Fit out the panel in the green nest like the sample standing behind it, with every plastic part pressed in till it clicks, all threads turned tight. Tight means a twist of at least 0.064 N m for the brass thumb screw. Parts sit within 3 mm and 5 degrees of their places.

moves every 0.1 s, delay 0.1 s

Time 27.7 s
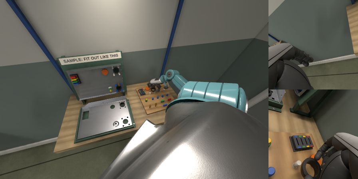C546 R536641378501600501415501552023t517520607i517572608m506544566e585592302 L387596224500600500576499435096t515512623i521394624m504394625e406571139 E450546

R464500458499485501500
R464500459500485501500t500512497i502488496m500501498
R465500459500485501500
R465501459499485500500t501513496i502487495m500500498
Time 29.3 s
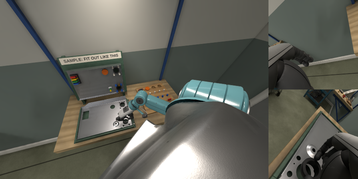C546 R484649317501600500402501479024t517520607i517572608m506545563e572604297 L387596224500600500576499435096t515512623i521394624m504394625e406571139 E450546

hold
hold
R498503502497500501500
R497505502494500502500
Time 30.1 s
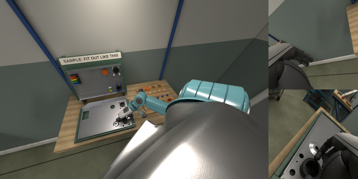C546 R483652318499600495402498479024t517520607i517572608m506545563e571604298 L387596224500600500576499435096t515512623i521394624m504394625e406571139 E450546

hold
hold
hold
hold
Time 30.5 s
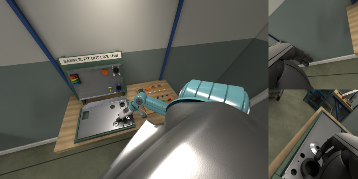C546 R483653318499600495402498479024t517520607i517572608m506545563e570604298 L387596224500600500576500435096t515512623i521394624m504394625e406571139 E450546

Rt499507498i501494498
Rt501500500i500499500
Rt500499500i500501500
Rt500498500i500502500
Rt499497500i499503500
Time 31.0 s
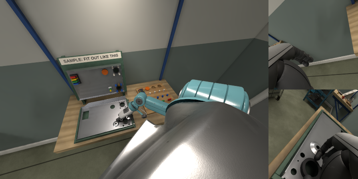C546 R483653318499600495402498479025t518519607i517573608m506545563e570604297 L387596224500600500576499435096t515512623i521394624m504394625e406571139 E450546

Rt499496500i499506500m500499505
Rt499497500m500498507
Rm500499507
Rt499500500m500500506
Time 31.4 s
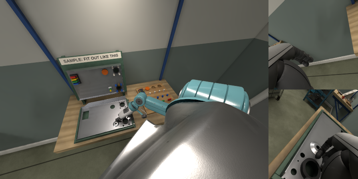C546 R483653318499600495402498479031t517515607i516578608m506543569e570604298 L387596224500600500576499435096t515512623i521394624m504394625e406571139 E450546

hold
Rm500500503
R500499500
R501498500501500500500
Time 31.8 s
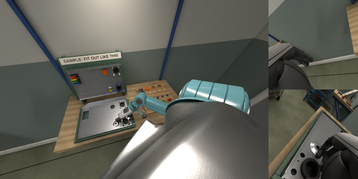C546 R483653318499600495402498479031t516515607i516579608m506543574e570604298 L387596224500600500576499435096t515512623i521394624m504394625e406571139 E450546

R502496500504500499500
R502496500505500499500
R501496500
hold
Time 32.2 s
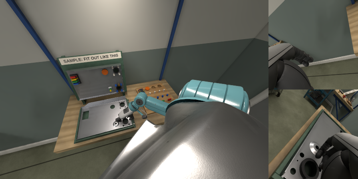C546 R484651318500600500402500479031t516515607i516579608m506543574e571604297 L387596224500600500576499435096t515512623i521394624m504394625e406571139 E450546

hold
hold
Rt501505499i501494500
Rt501511499i501489500
Rt500502499i500498499
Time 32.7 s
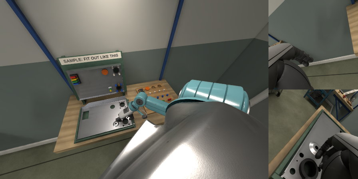C546 R484651318500600500402500479026t516518607i516575608m506543574e572604297 L387596224500600500576499435096t515512623i521394624m504394625e406571139 E450546

Rt500505499i501496498m500500498
Rt500501500i500496500m500501500
Ri500496501
Rt501502500i500498501m500500501
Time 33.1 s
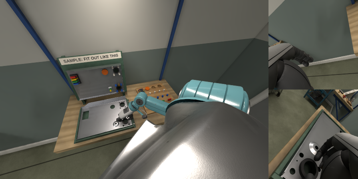C546 R484651318500600500402500479018t516524606i517569607m506544574e572604297 L387596224500600500576499435096t515512623i521394624m504394625e406571139 E450546

Ri500498499
Rt500506498i501493497m500500497
Rt500501500i500499500m500500501
R500501500t500503499i500497499m500500499
R500504500t500499501i499503501m500500502
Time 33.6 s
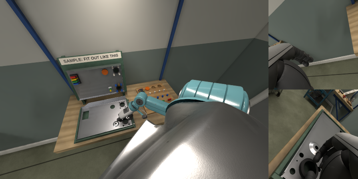C546 R484651318500600500402500479012t517527606i518565607m506543573e572604297 L387596224500600500576499435096t515512623i521394624m504394625e406571139 E450546

R500508500
R501512500t500498501m500500501
R501514500i500501501
R502516500500500499500
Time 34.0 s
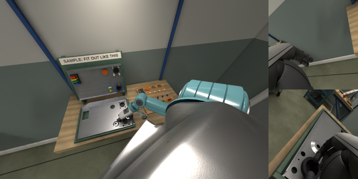C546 R483653319499600500402499479013t517527605i518567606m506543574e571604297 L387596224500600500576500435096t515512623i521394624m504394625e406571139 E450546

R502517500
Rt500498502i499502502
R502516499t500502501i500499501m500500499
Rt500506500i500495500m500500497
Rt501510499i501492499
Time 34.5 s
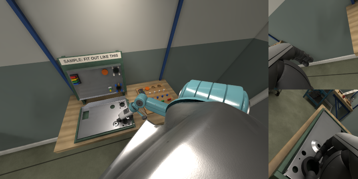C546 R483654319498600500402499479013t517527603i518567605m506543574e571604297 L387596224500600500576500435096t515512623i521394624m504394625e406571139 E450546

R501510500t501507501i501493500
R502501500t500497503i500502502m500500501
R504489501t498486504i498511504m500500502
R504478503500501499500t497485504i498514503m500500502e502497503
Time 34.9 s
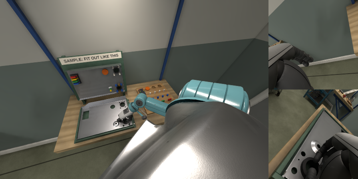C546 R484652318500600500402500479013t517528605i518568606m506543573e572604297 L387596224500600500576499435096t515512623i521394624m504394625e406571139 E450546

R507474512500503500500t498488502m500500502
R515480527500506500500
R522489539500507500500
R525496544500508500500t501499499
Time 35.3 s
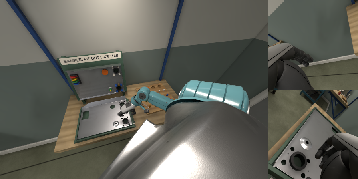C546 R488644326500600500401500485029t515516607i516578607m506543574e574601300 L387596224500600500576499435096t515512623i521394624m504394625e406571139 E450546

R526499545500509500500e508491507
R526500545500510500500
R526500545500510500500
R526500545501509499500
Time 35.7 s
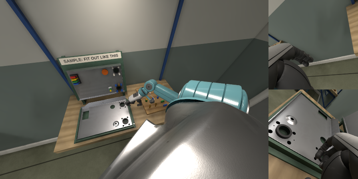C546 R499644346499600499400499499030t516516607i516578607m506543574e578597304 L387596224500600500576500435096t515512623i521394624m504394625e406571139 E450546

R526500545501509499500
R526500545500509500500
R526500545500509500500
R526500545501510500500
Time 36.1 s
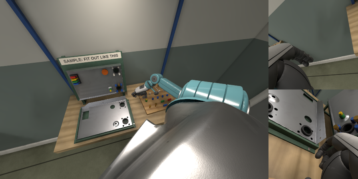C546 R511644365500600499401500512030t516516607i516578607m506543574e579593309 L387596224500600500576500435096t515512623i521394624m504394625e406571139 E450546

R526500545501510499500
R526500545500509499500
R526500545500509500500
R526501545501509500500
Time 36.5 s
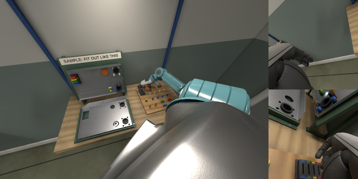C546 R522643385500600499403500526030t516516607i516578607m506543574e576590317 L387596224500600500576500435096t515512623i521394624m504394625e406571139 E450546

R522503538501508499500
R516507527501506499500
R509508515501504499500
hold
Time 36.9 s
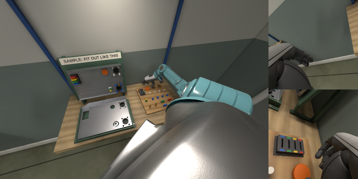C546 R530645399500600500407500536030t516516607i516578607m506543574e570587325 L387596224500600500576499435096t515512623i521394624m504394625e406571139 E450546

R500501501
R500500500500500500500
hold
hold
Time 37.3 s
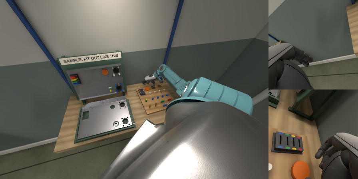C546 R531646400500600500407500537030t516516607i516578607m506543574e569587326 L387596224500600500576499435096t515512623i521394624m504394625e406571139 E450546

R499507498
R499514496
R499518496
R500516498
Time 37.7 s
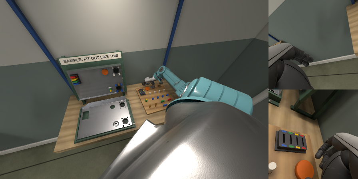C546 R531650399500600500407500537030t516516607i516578607m506543574e568588325 L387596224500600500576500435096t515512623i521394624m504394625e406571139 E450546

R499513499
R499509500
R500505500
hold
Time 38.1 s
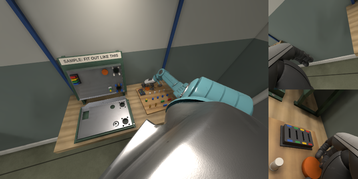C546 R530655399500600500407500537030t516516607i516578607m506543574e566589325 L387596224500600500576499435096t515512623i521394624m504394625e406571139 E450546

hold
Rt500502500i500497500
Rt500505500i500495500
Rt501505500
Rt501505500i500498500
Rt500499500
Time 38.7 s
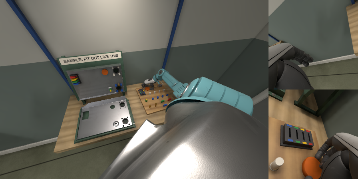C546 R530655399500600500407500537024t516520607i516574608m506543574e566589325 L387596224500600500576499435096t515512623i521394624m504394625e406571139 E450546

Rt500502499i501496499m500500499
Rm500500498
Rm500500497
Ri500496499
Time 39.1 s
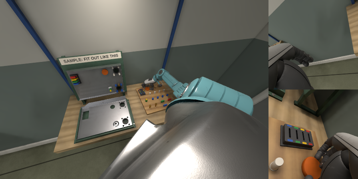C546 R530655399500600500407500537023t516520606i517574608m506543573e566589325 L387596224500600500576499435096t515512623i521394624m504394625e406571139 E450546

hold
R501499499m500500499
R501493499
R500485499
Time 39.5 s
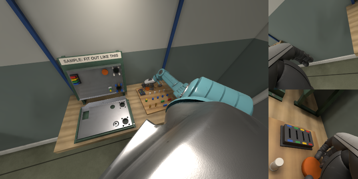C546 R530654398500600500407500537023t516520606i516574608m506543571e567589325 L387596224500600500576499435096t515512623i521394624m504394625e406571139 E450546

R495476495500499500500t500504499i501494499
R488472488t500505499m500500499
R477482477500497500500t500506499i501493498
R468493469500496500500t500507498i501492497m500500499
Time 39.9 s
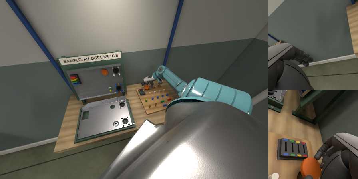C546 R527645395500600500407500536023t516520607i517573608m506543570e571588323 L387596224500600500576499435096t515512623i521394624m504394625e406571139 E450546

R463500464499496500500t500508498m500500499
R463500464499496501500
R463500464500496501500t501509498i502491497m500500499
R464500464500496500500e495513488
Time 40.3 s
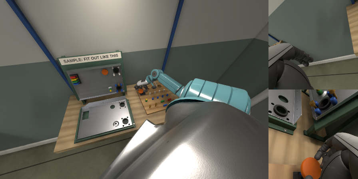C546 R511644380500600500405500530023t516520607i516573608m506543569e574592316 L387596224500600500576499435096t515512623i521394624m504394625e406571139 E450546

R464501464500495500500t501511497i502490496m500500499
R463500466500495501500
R461500468500496501500t501512496i501488496m500501498
R458500471499496500500
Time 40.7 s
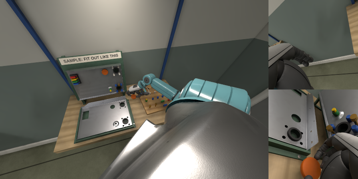C546 R495644364500600500403500523023t516520607i517573608m506544568e571597312 L387596224500600500576499435096t515512623i521394624m504394625e406571139 E450546

R455500476499496500500
R453499480500495500500t501514496i502487495m500500499
R452500483500495501500
R452500484500496501500t501515495i503486494e461511502
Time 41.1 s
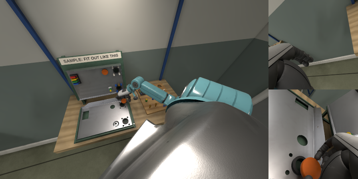C546 R473644353500600500401500516024t517520607i516573608m506544566e557602314 L387596224500600500576499435096t515512623i521394624m504394625e406571139 E450546

R453501485500496500500e460509500
R457504486500497500500t501516495i503485494m500500499
R473512491500498500500
R490518496t501517494i502484493m500500499
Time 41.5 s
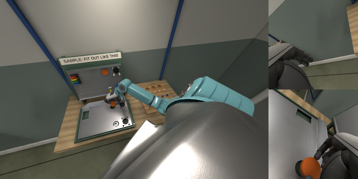C546 R457646348501600500401501512024t517520607i518573608m506544566e544605314 L387596224500600500576499435096t515512623i521394624m504394625e406571139 E450546

R499513500
R501505500t501518493i502483492m500500499
R500501500500500501500
Rt502519493i503482492m500500499
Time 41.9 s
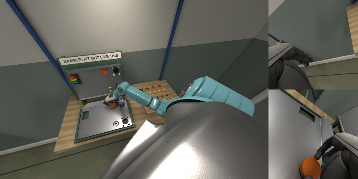C546 R456650348500600500401500511024t517520607i517573608m506544565e541606312 L387596224500600500576499435096t515512623i521394624m504394625e406571139 E450546

hold
Rt501520492i503481491m500501499
R499500501502500497500
R498501502504500494500
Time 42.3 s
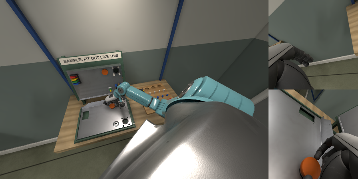C546 R456650348500600500401500511024t517520607i517573608m506545564e542606312 L387596224500600500576499435096t515512623i521394624m504394625e406571139 E450546

R498502502503500495500
R499504501
R499504500
R500505500
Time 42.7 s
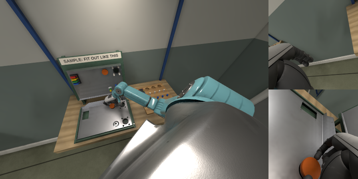C546 R455652349506600504401506512024t517520607i517573608m506545563e539606313 L387596224500600500576499435096t515512623i521394624m504394625e406571139 E450546

R500506500
R500506499
R500505500
hold
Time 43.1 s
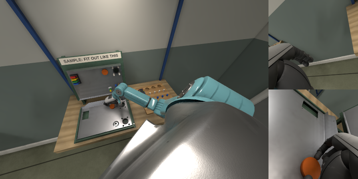C546 R455653349506600504401505512024t517520607i517573608m506545563e539606313 L387596224500600500576500435096t515512623i521394624m504394625e406571139 E450546

hold
R501509499
R501515499
R502519498
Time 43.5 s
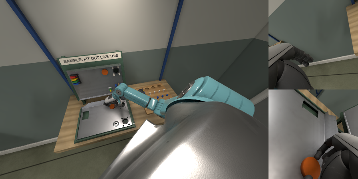C546 R455654349505600504401505512024t517520607i517573608m506545563e539606313 L387596224500600500576500435096t515512623i521394624m504394625e406571139 E450546

R502521498
R502520498
hold
hold
hold
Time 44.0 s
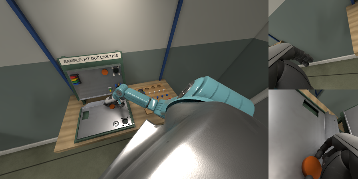C546 R454655350504600505401503512025t516520606i517574606m506545563e539606313 L387596224500600500576500435096t515512623i521394624m504394625e405571140 E450546

R501509498t501510498i501490498
R500501499t500500501i500499500
R499498500t499499500i500501500
R500496500t498498500i500502500
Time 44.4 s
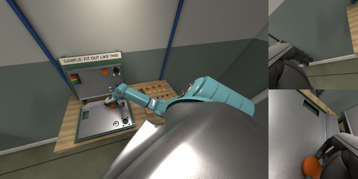C546 R455654348506600504401505511025t516520607i517573606m506545563e540606312 L387596224500600500576499435096t515512623i521394624m504394625e406571139 E450546

R500487499t498498500i500503500
R500478500t501498500i500503500m500499503
R500476501t501498500i499503501m500499506
R500478501m500498507
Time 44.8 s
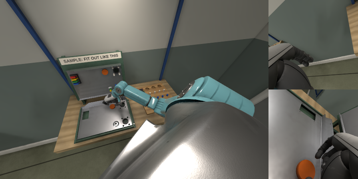C546 R455648349506600504401505512028t516517607i517576606m506545565e540605314 L387596224500600500576500435096t515512623i521394624m504394625e406571139 E450546

R500487500i499501501m500500506
Rt500499500m500500505
hold
R500500500
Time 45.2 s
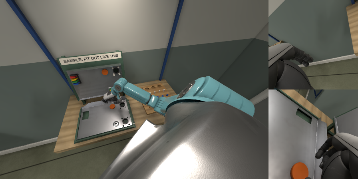C546 R455643349506600504401505512030t516516607i516578607m506544573e540604315 L387596224500600500576499435096t515512623i521394624m504394625e406571139 E450546

Rt500499500i500501501
Rt501498504i499503506
Rt503491512i498511514
Rt500482516i499521515
Rt498477511i501522509
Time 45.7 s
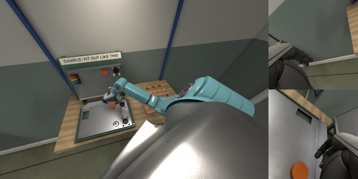C546 R455643349506600504401505511047t518506619i514592622m506544574e540604315 L387596224500600500576499435096t515512623i521394624m504394625e406571139 E450546

Rt499483504
Rt499490500
hold
hold
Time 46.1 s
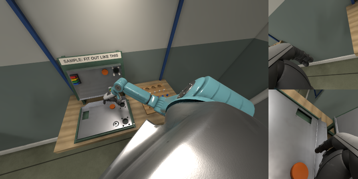C546 R455643349506600504401505511072t516488623i515606624m506544574e540604315 L387596224500600500576499435096t515512623i521394624m504394625e406571139 E450546

R508494502t500507501i500498501
R519489506t500512501i500492501
R533492511500499501500t499512501i499489502
R544497514t499512500i499488500e537494499
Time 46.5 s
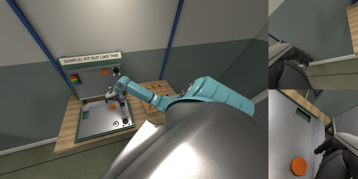C546 R461640350506600504401505511060t516497624i516599625m506544574e543604316 L387596224500600500576499435096t515512623i521394624m504394625e406571139 E450546

R549500515499500501500t500512500i500488500e539493497
R549500515499500501500t500512500i500489500e539490497
R549500517499499501500t500513500i500488500e537487498
R548500518t500511500i500488500
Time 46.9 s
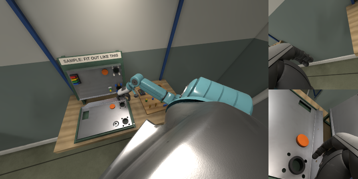C546 R484640358503600503401503510035t515513625i515582626m506544574e564599315 L387596224501600500576499435096t515512623i521394624m504394625e406571139 E450546

R547501520499499500500t500509500i500488500
R546501523t500501500i500496500
R546500524499500501500t500506499i501491499m500500499 L500500500
R546500524499499501500t500500499i500497500m500500501
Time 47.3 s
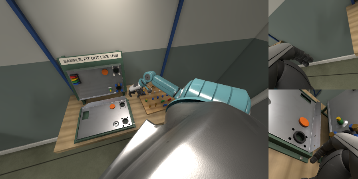C546 R504640367502600502400502509022t515521624i515572625m506544574e575592315 L387596224500600500576499435096t515512623i521394624m504394625e406571139 E450546

R546500524t500503500i500497500m500500501
R545500524499500500500t501507499i501493499m499500500
R544501524499500501500t502520495i503480494m500500497
R543501523t500501500i500501500m500500501
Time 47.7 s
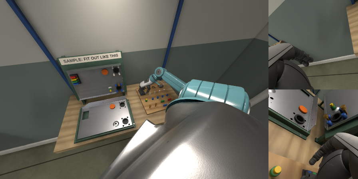C546 R521640376501600500400501508013t516527624i516565625m506544574e579589315 L387596224500600500576500435096t515512623i521394624m504394625e406571139 E450546

R534504518500499500500i498508502m500500501
R522507512
R510505506
R503502502
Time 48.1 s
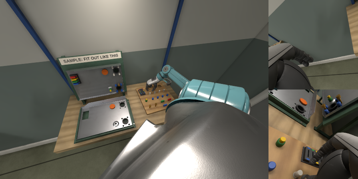C546 R534642383500600500400500507015t515526624i515568625m506544574e580586318 L387596224500600500576499435096t515512623i521394624m504394625e406571139 E450546

hold
hold
R499510496t500502501i500497500
R500518492t500504501i500494500
R500517494t500504500
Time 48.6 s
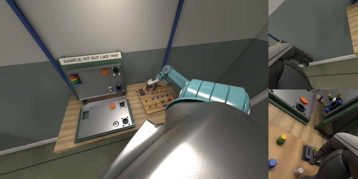C546 R534644383500600500400500507015t515525624i515568626m506544574e579586318 L387596224500600500576499435096t515512623i521394624m504394625e406571139 E450546

R500511498t500506500i501494500
R500506500t500505500i501494500
Rt500504500i501494500
Rt499505500i500494500
